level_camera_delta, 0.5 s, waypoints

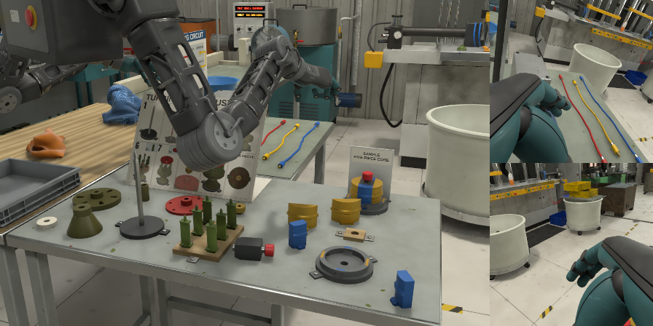R 189 283 1315, 8 78 62, 99 -12 2, 73, tips 15 2 124, 24 89 126, 6 91 125, -10 40 66. L -290 293 1632, 73 61 -32, -41 1 -91, 96, tips 15 12 123, 21 -106 124, 4 -106 125, -13 -107 122. Camera 580, 0 34 94, 100 1 0

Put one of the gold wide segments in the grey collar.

R511546460476475462479t500513500i500491500m500489500r500500500 L500500500500500500500
